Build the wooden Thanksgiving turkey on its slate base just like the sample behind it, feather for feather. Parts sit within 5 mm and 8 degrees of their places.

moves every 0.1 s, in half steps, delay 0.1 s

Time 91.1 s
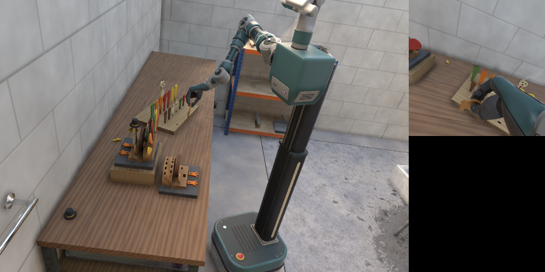C533 R509697631480594473405487528001t515539625i524555626m507555625r490542556l478542551e574601691

R505500383497490510500
R507502384497490512500
R507502384495490511500
R507504384495488509500
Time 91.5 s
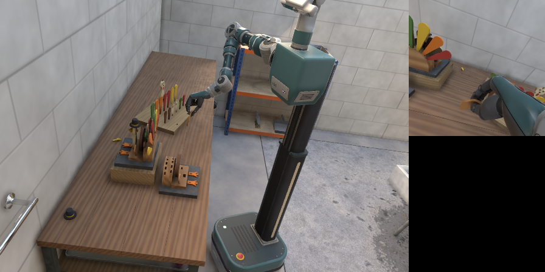C533 R509697608475592469404481522001t515539625i524555626m507555625r490542556l478542551e557612684

R504506385495488509500e415560430
R504508385497490510500t503519493r500501500
R502508385497492510500
R504512385495492509500
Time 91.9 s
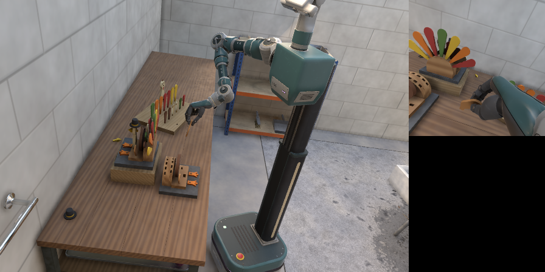C533 R510698585472589464404476515001t515539625i524555626m507555625r490542556l478542551e540624671

R504514387495492509500e446558409
R504518387496492507500e452554402
R499522388498494506500e461552400
R496530399498494506500e475548410
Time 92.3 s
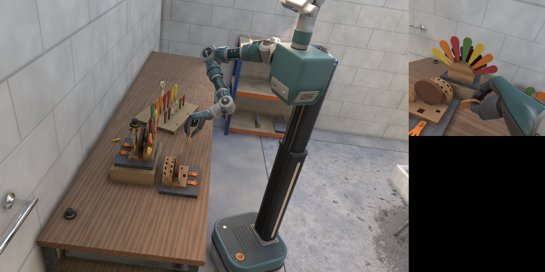C533 R510701562469586461405471511001t515539625i524555626m507555625r490543556l478542551e528637652

R494538422e484538427
R495540451498498501500
R494534476
R496522491
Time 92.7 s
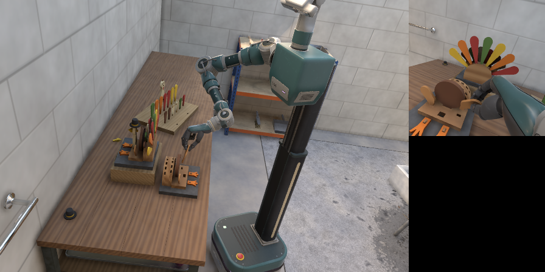C533 R508708546468585459405468508001t515539625i524555626m507555625r490543556l478542551e525645636

hold
hold
hold
hold
hold
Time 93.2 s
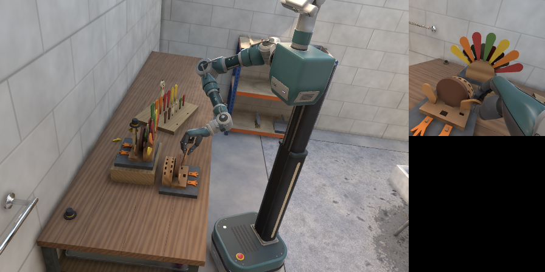C533 R507711545468585458405469508001t515539625i524555626m507555625r490543556l478542551e525647635

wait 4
R502500501
hold
hold
hold
R506510502502500501500
R510518503504498499500
R508518502
R504512499
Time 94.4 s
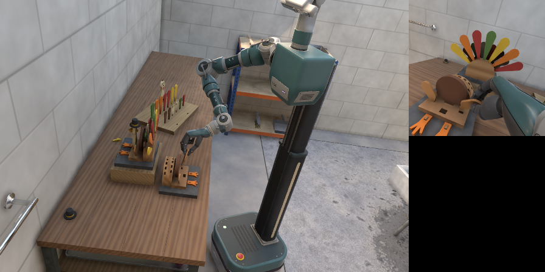C533 R508714545469586460405469507001t515539625i524555626m507555625r490543556l478542551e526648635

R502508499
R504506499
R508504500
R512502501
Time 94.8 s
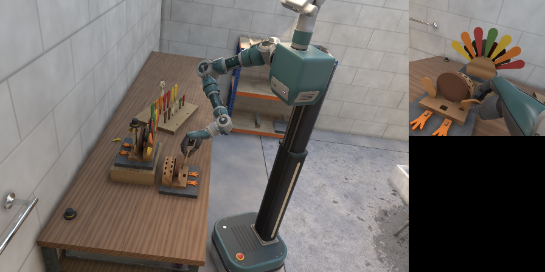C533 R508715545469586460405469507001t515539625i524555626m507555625r490543556l478542551e526648635

R507500504500500492500e496490507
R497498505500500484500e491476512
R487496501506502477500
R485494494514502477500
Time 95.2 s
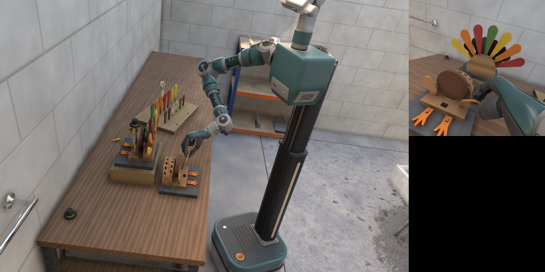C533 R509716546473588460404474507001t515539625i524555626m507555625r490543556l478542551e525647636

R485494486520502479500
R484492481522502479500
R485494479520502480500
R486496482517502484500
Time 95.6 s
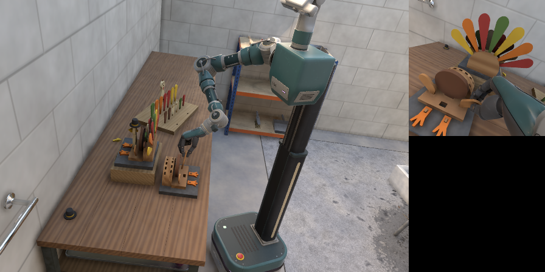C533 R506715545487595471401488506001t515539625i524555626m507555625r490543556l478542551e522642632

R492498490511500490500
hold
hold
R502498501500500500500
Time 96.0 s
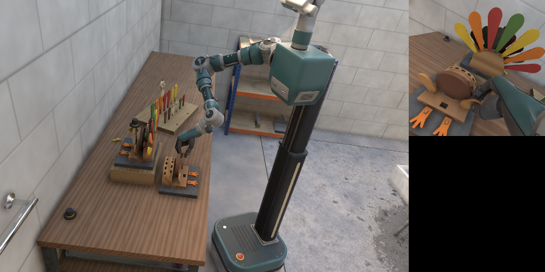C533 R504715542495597478400496506001t515539625i524555626m507555625r490543556l478542551e519640628

hold
hold
hold
R502506499e497496497
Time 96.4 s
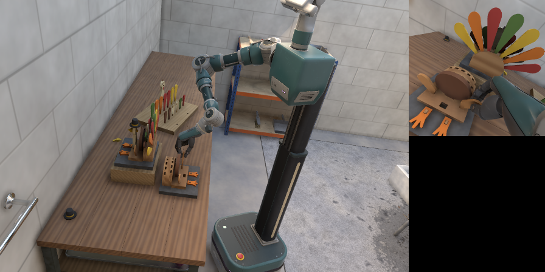C533 R504715543495597478400496506001t515539625i524555626m507555625r490543556l478542551e519640628

R502514499
R502516499
R504512499t503515494i498492497m499494497
R502506499t501505498i499497499m500498499
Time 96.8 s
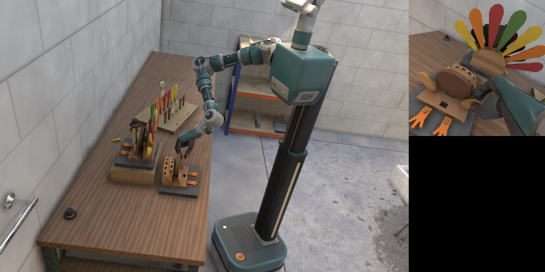C533 R504717543495597478400496506001t515539625i524555626m507555625r490543556l478542551e519641628

R502502499t500499500i500501500m500501500
Rt500499500m500501500
Rt500499500i500502500m500502500
Rt500498500i500503500m500502500
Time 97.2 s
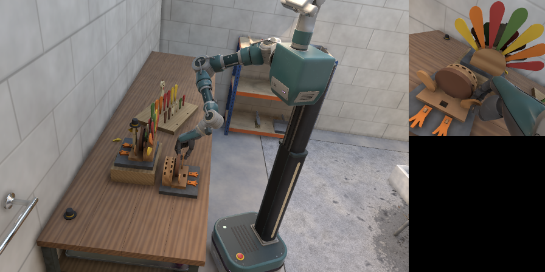C533 R504718543495597478400496506004t515537625i524556626m507557625r490543556l478542551e520641627

Rt500494500i500505500m500505500r500499501l500499501
Rt500491500i500508500m500509500r500500503
Rm499506500r500499504l501498505
Rr500499503l501499504
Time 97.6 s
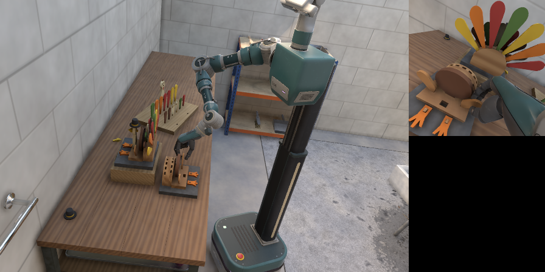C533 R504718543495597478400496506018t515530625i524563626m507564625r490542558l478541552e520641627

Rr500497504
Rr500498504l500500502
hold
Rr500500502l500500502
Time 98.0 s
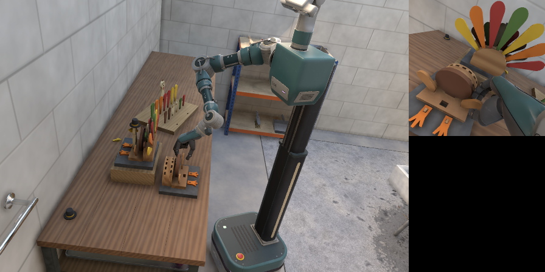C533 R504718543495597478400496506022t515528625i524565626m506565625r490540562l479540556e520641627

Rr500500502
Rl500500502
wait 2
R503478505t500496499i500505499m500505500l501500501
R503454513
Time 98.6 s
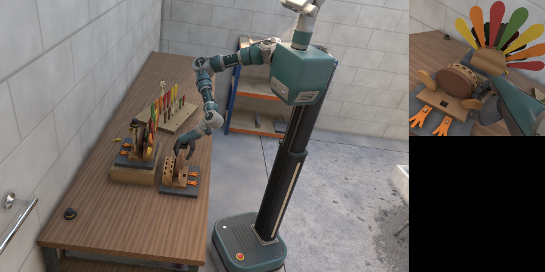C533 R504717543495597478400496506023t515528625i524566626m506565625r490540565l478539559e520641627

R498434537t500496500i500504500
R493434562502502501500e503450567
R485444587502504499500e512442586
R480458598502504499500e524446594
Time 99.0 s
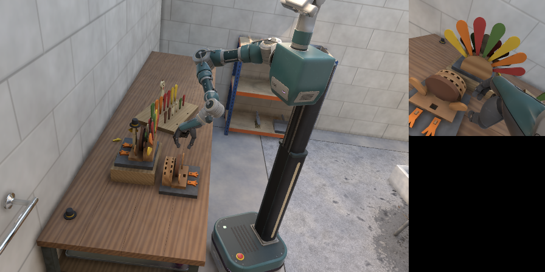C533 R503705552494597478400495507032t515523625i524570625m506570625r490540566l479539559e519635636

R478466604502504499500e537450599
R478470606504504499500e547452595
R476474605504506499500e552452591
R476476605504506499500
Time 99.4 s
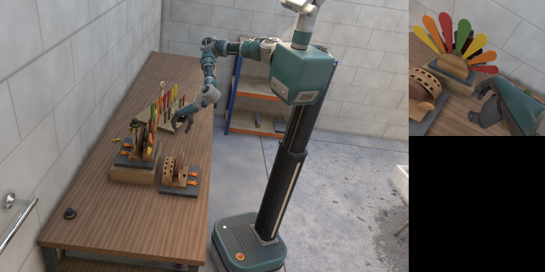C533 R498699573495598481401496510032t515523625i524570626m506570625r490540566l479539559e526624655

R475478607504506499500
R475478607506506500500
R475480607506508500500
R475480607504508499500
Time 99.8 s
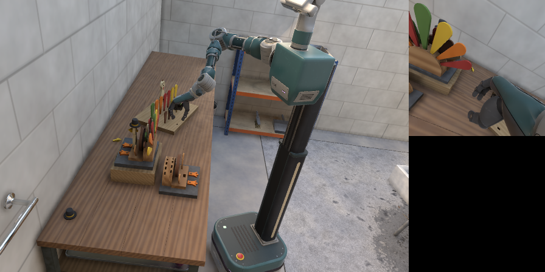C533 R493694595494599484401497514032t515523625i524570626m506570625r490540566l479539559e538616671

R475482607504508499500
R475482607506508500500
R473482607506508500500
R473484609506508500500
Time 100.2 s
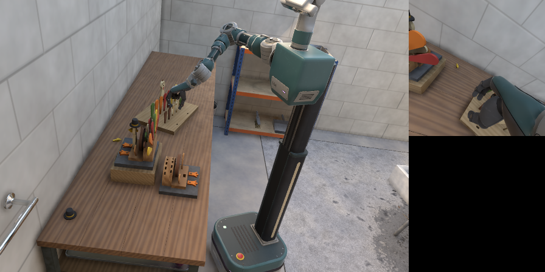C533 R487691617494599487402497520032t515523625i524570626m506570625r490540566l479539559e552610682

R475486609504508499500
R475486609504508499500
R475484607506508500500
R473486607507508498500
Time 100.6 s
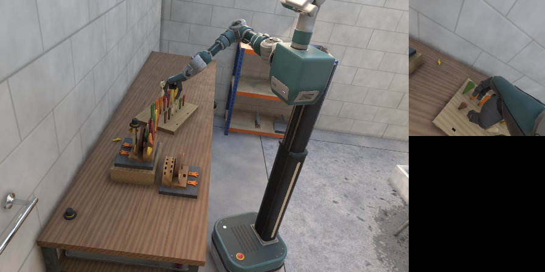C533 R481688639495599491403497525032t515523625i524570626m506570625r490540566l479539559e563606687

R473486607505508497500e530496510
R473488609504508499500e526498511
R475488609504506499500e519498507
R475490609506506500500e509494505
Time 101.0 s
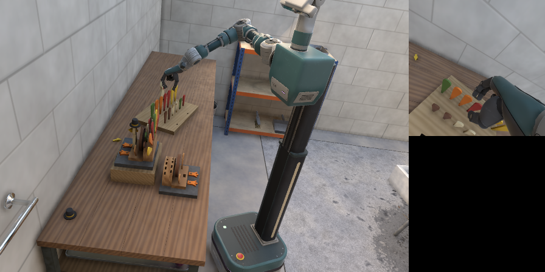C533 R475686661496600494405498530032t515523625i524570626m506570625r490540566l479539559e569604689

R475492607504506499500
R473492607504508499500
R473496609504506499500
R473498609504506499500
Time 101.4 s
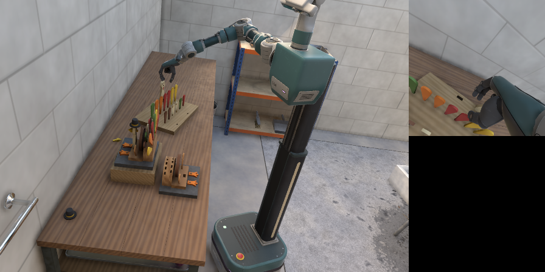C533 R469685683497600497406498534032t515523625i524570626m506570625r490540566l479539559e570604690

R475502607504504499500
R476508603504504501500
R478518587504504501500
R484528566
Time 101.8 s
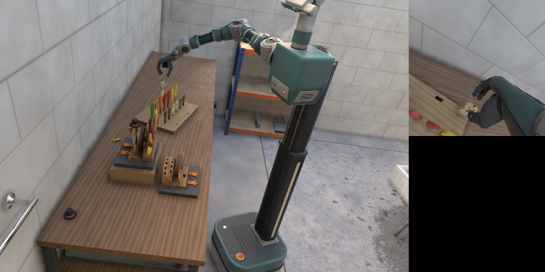C533 R464686704497600498407498536032t515523625i524570626m506570625r490540566l479539559e565605688

R491530533
R501526511
R505514497
R505504497
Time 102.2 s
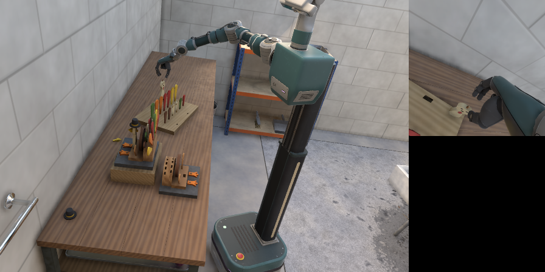C533 R461692711497600499407498537032t515523625i524570626m506570625r490540566l479539559e559608685

hold
hold
hold
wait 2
R506496491
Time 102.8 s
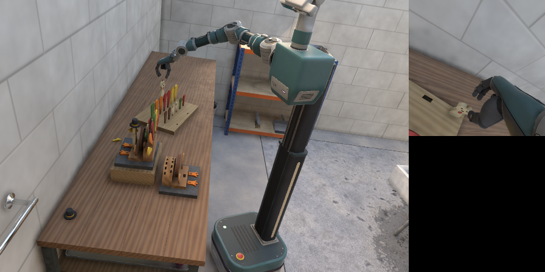C533 R461693711497600499407498537032t515523625i524570626m506570625r490540566l479539559e558608685

hold
hold
hold
R503528497
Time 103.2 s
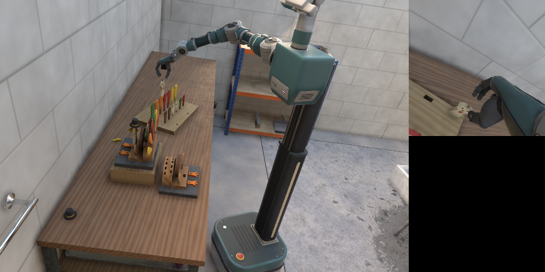C533 R462692711497600499407498537032t515523625i524570626m506570625r490540566l479539559e559608685

R503558497t500503500i500497500m500498500
R503568497t500507499
R503548497t500502500i500498500
R505524497
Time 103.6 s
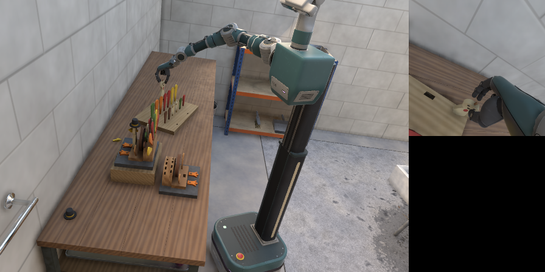C533 R461703711497600499407498537026t515527624i524568626m506568625r490540566l479539559e554611683

hold
hold
R504496493t500503500i500497500m500498500
Rt500505500i500494500m500495500
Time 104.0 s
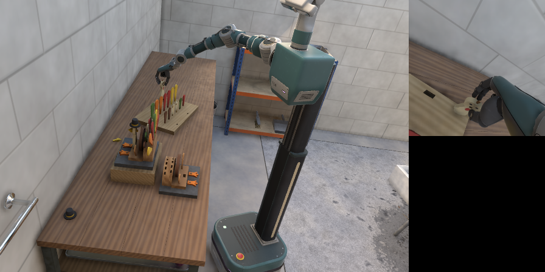C533 R461705711497600499407498537027t515526625i524568626m506568625r490540566l479539559e552613682

Rt500505500
Rt500505500i500494500m500495500
Rt500505500i500494500m500495500
Rt500505500i500494500m500495500
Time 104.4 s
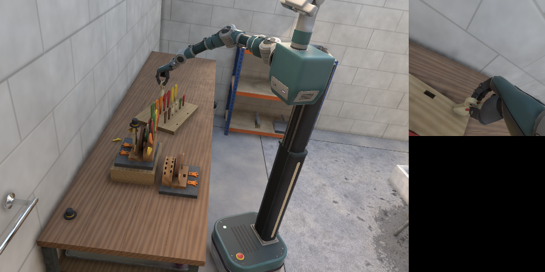C533 R461705711497600499407498537014t515532625i524561626m506562625r490540566l479539559e552613682

Rt500505500i500494500m500495500
Rt500500499i500499499m500495500
Rt500503499i499497499m500499500
Rt501512496i498494498m500497498r500501499l500500499
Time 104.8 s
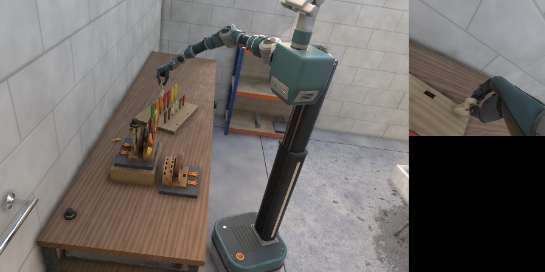C533 R461705711497600499407498537010t515532625i524557626m506557626r490540566l479539559e552613682

Rt502520494i498491497m500495497r500500497l500500497
Rt502523492i498489496m499492496
Rr500500497l501500497
Rt502521492i497488495m499491495r500500497
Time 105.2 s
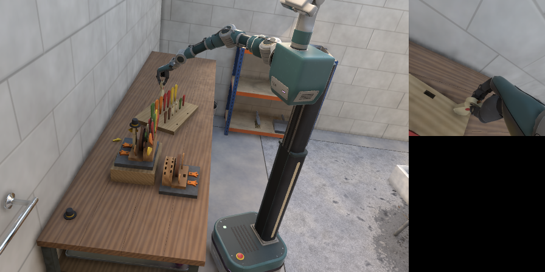C533 R461705711497600499407498537007t515535624i524557626m506558625r490540563l479540557e552613682

Rl501501498
Rr500500497l500500498
hold
Rm500492496r500501497l500500498
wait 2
Rr499501499l500501499
R506494493
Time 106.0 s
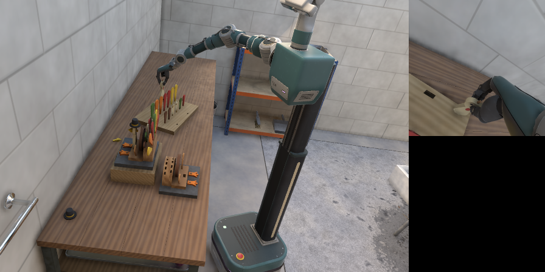C533 R461705711497600499407498537007t515535624i523557626m506557625r490541557l479540552e552613682

hold
Rr500501499l500501499
R503496495
hold
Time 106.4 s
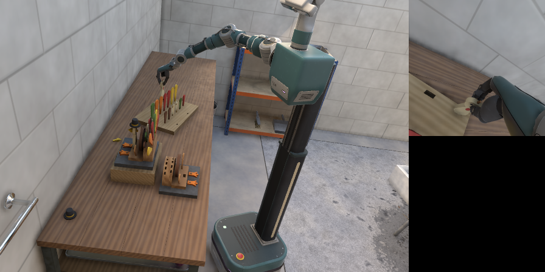C533 R461705711497600499407498537007t515535624i523557626m506557625r490542556l478542551e553613682

R503476495
R505438495
R502406486500498500500
R497396466497494497500
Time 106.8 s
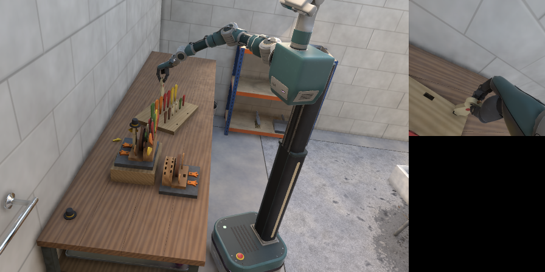C533 R461698711497600499407498537007t515535624i523557626m506557625r490542556l478542551e555611683

R489400441495492497500
R482406423493488496500
R479414407493486494500
R480424399491484494500
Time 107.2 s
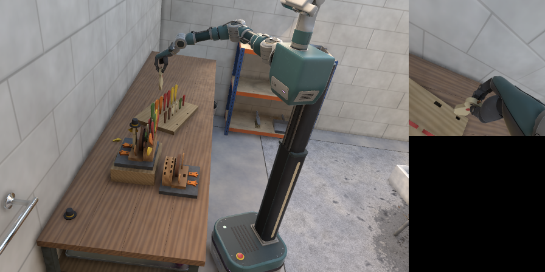C533 R458679700500600496405501531007t514535624i523557626m506557625r490542556l478542551e561606687

R482434391491482494500
R485442386489482493500
R491448381490482491500
R494456378490482491500
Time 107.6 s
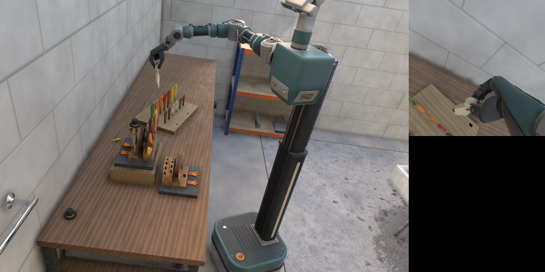C533 R455666678505599490402507519007t514535624i523556626m506557625r490542556l478542551e559605686

R496462377492480492500e467498485
R500466376492480492500
R506468377492482492500i499489496m500491496r500501500
R512476377492482490500
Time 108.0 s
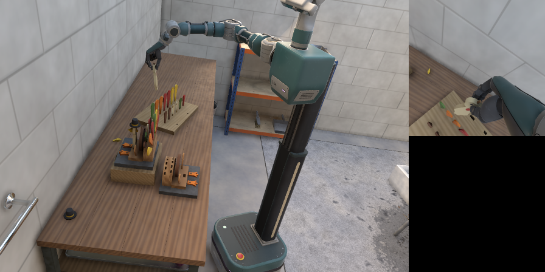C533 R454658653513598486401514505007t514535624i523556626m506557625r490542556l478542551e553605683

R517478376492482490500
R522478373493480488500
R528480375495482488500
R533484376495482488500
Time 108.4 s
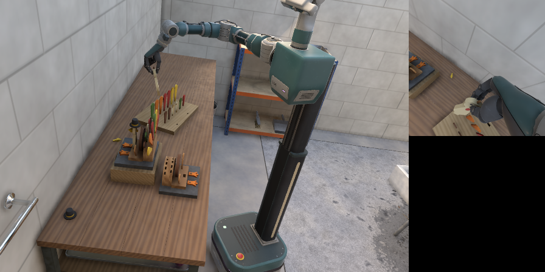C533 R458654629522596484403521491006t514535624i525556626m507558625r490543556l478542551e546606678

R541486379497482489500
R547488380497482487500
R551488381500484485500
R556492385502484486500
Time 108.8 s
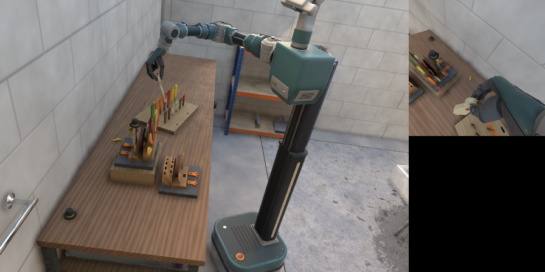C533 R467652605532594486407529479006t514535624i525556626m507558625r490543556l478542551e538607672

R564494387504484486500
R571494391506486487500
R576496394509486488500
R581500398513488489500t504521492m499490495
